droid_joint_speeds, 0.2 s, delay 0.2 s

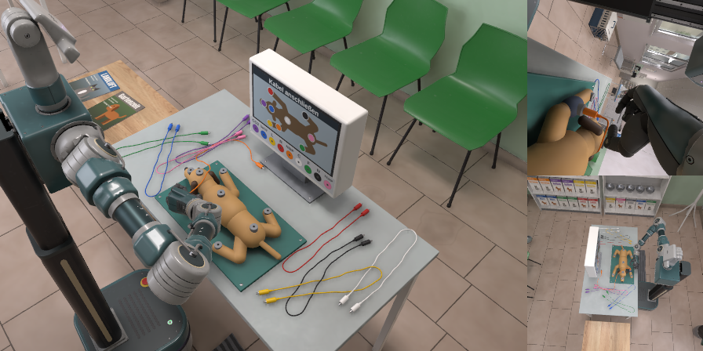R joints 35 83 -81 126 -31 34 -7, 298 -108 121, 58 67 -46, -77 64 -4, 13, tips 17 28 107, 17 67 108, 7 44 74, -10 40 66, -22 39 60. Torso joints 753. Base. Camera -40 -985 1209, 39 55 -74, 82 -58 0

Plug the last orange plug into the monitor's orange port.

[0.40, -0.22, 0.20, -0.19, -0.25, 0.91, 0.50, 0.87, 0.000, 0.000, 0.000, 0.000, 0.000, 0.000, 0.000, 0.000, 0.000, 0.000, 0.000, 0.000, 0.000, 0.000, 0.000, 0.000, 0.000, 0.000, 0.00]
